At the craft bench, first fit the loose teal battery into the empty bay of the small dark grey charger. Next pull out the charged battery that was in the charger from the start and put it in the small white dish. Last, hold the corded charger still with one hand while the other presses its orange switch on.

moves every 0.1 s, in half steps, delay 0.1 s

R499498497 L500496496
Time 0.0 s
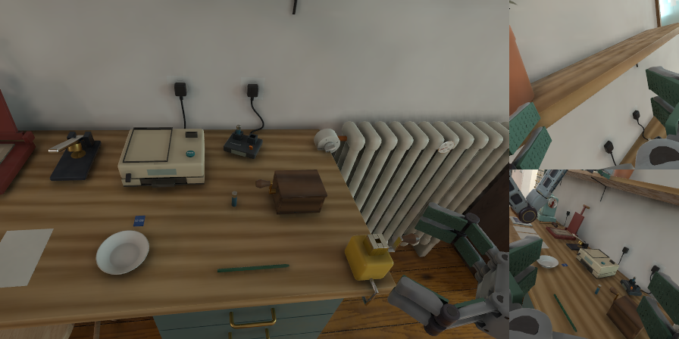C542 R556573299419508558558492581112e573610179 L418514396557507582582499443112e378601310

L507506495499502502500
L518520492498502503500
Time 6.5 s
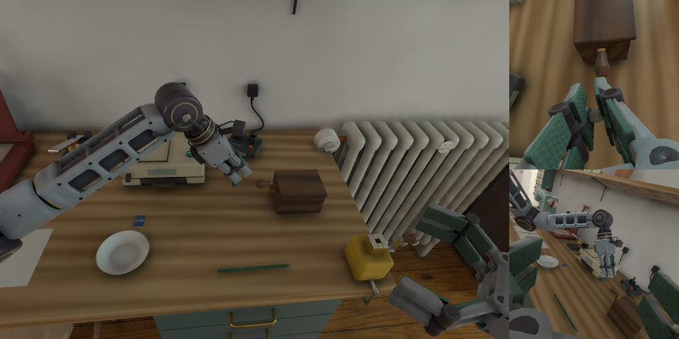C542 R556573299419508558558492581112e573610179 L500614380550584521539500408013e395605315

L497460597500474500500e546472540
L496482608500472500500e546474536
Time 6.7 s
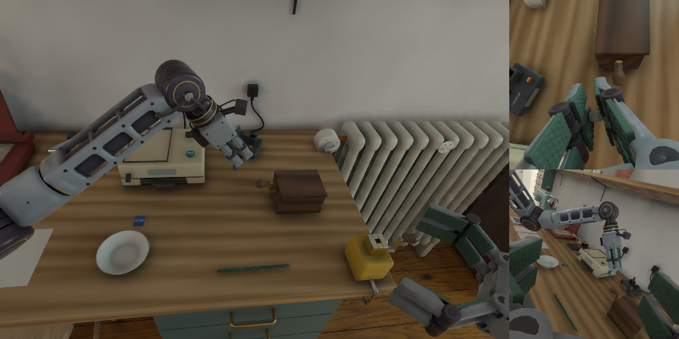C542 R556573299419508558558492581112e573610179 L500606387548584525547500412013e399602319

L495496610503472499500e547476531
L495508610503472499500e547476527
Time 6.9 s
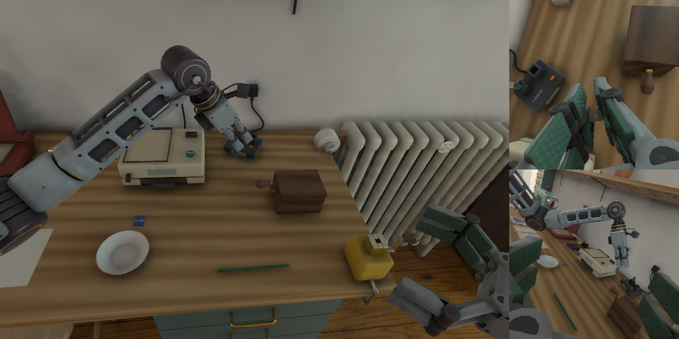C542 R556573299419508558558492581112e573610179 L499604399545585529555499417013e404599323

L495522601503474499500e544478523
L498536589503478499500e541484517
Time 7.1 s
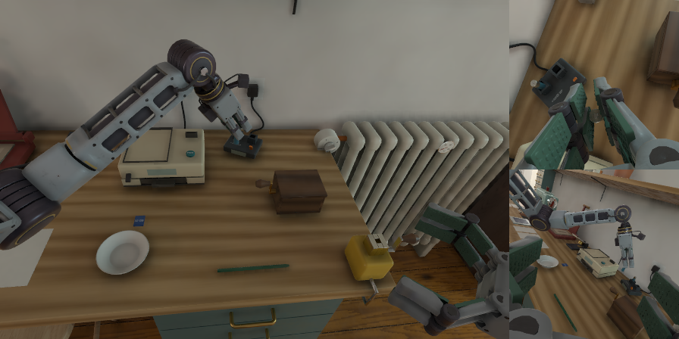C542 R556573299419508558558492581112e573610179 L498605411542585533563499423013e408596327

L498544568503482499500
L497542546503486499500
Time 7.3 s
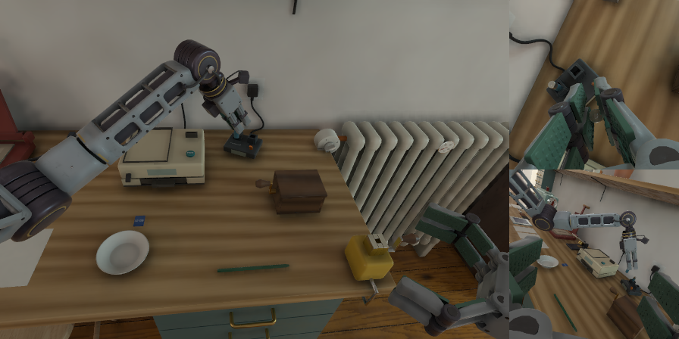C542 R556573299419508558558492581112e573610179 L498609421539585537570499428013e412594329

L497528526
L498512508
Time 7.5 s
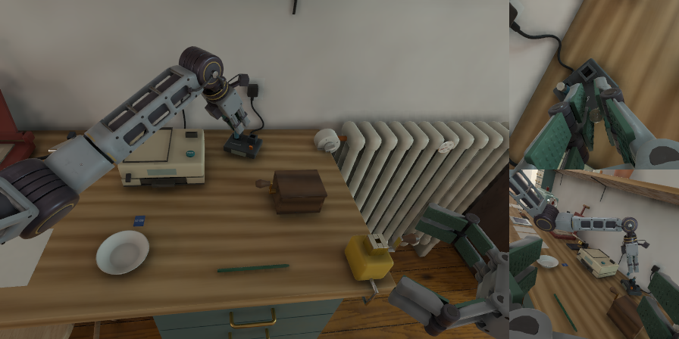C542 R556573299419508558558492581112e573610179 L498614427537584539573499432013e415594329

L499500497502498501500
hold
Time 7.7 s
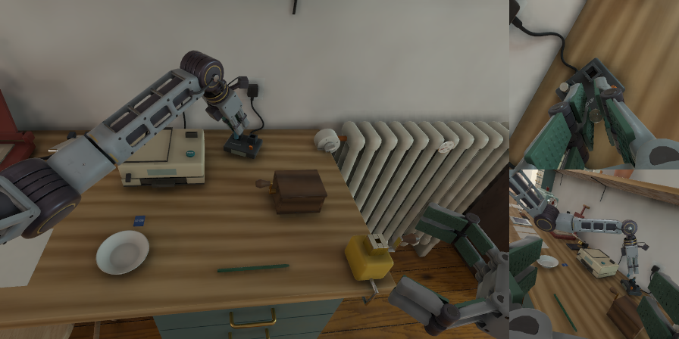C542 R556573299419508558558492581112e573610179 L498616428537584540574499433013e415594329

L499498497
L504498505
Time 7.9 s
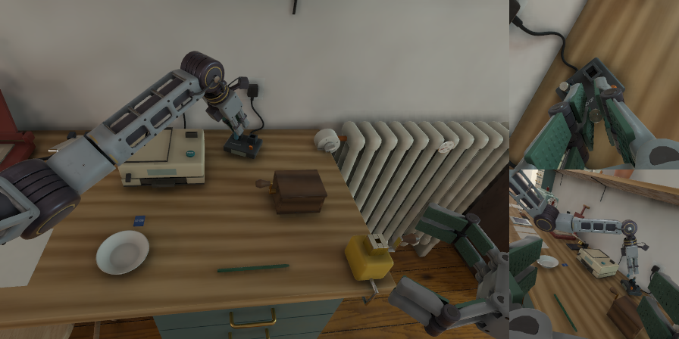C542 R556573299419508558558492581112e573610179 L498616428536584540575500433013e415594329

L516498516
L530498529
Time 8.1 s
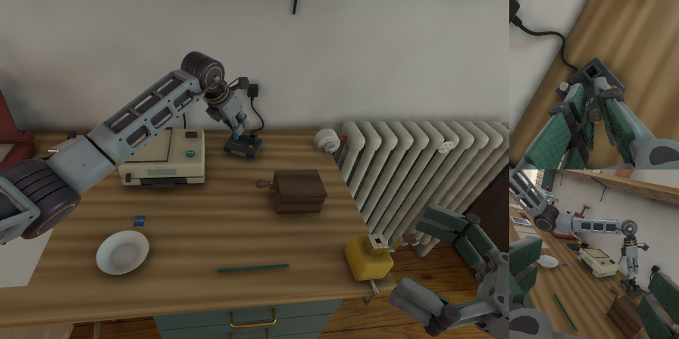C542 R556573299419508558558492581112e573610179 L498616428536584540574500433013e416593329

L541496537
L543500541e555452525
